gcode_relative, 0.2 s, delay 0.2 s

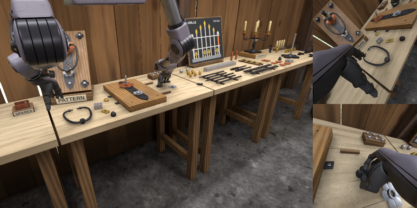R 391 -464 823, 12 23 -97, 87 -50 -1, 4, tips 15 32 108, 22 59 110, 5 43 74, -11 40 66, -27 37 59. L 160 220 973, 0 0 -100, -88 48 0, 96, tips 15 12 123, 26 -105 124, 5 -106 125, -16 -106 122, -40 -102 103. Base. Camera -742 254 1323, 77 -47 -43, -53 -85 -3

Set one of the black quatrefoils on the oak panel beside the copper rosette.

T1 G91 G1 X0.2 Y-0.1 Z3.6 A0.0 B0.0 C0.0 S0.0
T1 M100 (thumb) 1.0 2.1 0.0
T1 M100 (index) 0.0 -1.8 -1.0
T1 M100 (middle) 0.0 0.0 -3.1
T1 M100 (ring) 0.2 -0.3 -3.3
T1 M100 (little) -0.3 -0.6 -1.3
